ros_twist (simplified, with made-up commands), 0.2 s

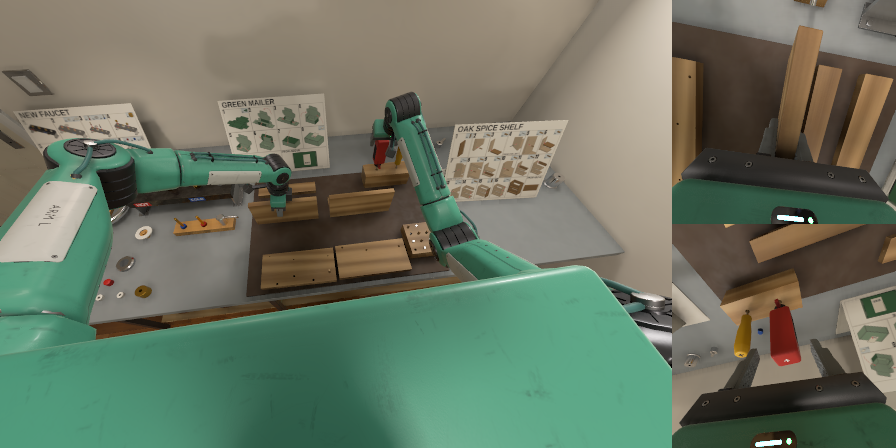R 754 -279 237, 49 -6 -87, 13 99 1, 75. L 631 124 75, 0 15 -99, 100 -3 0, 18. Base. Head -9 58. Camera 126 -11 761, 52 -8 -85, -15 -99 0

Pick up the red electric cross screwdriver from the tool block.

right_twist: {linear: {x: 0.035, y: -0.014, z: -0.026}, angular: {x: 0.01, y: -0.01, z: 0.00}}
right_gripper: {position: 0.075}
left_twist: {linear: {x: 0.000, y: 0.000, z: 0.000}, angular: {x: 0.00, y: 0.00, z: 0.00}}
left_gripper: {position: 0.000}
cmd_vel: {linear: {x: 0.000, y: 0.000}, angular: {z: 0.00}}
head: {pan: 0.00, tilt: 0.00}
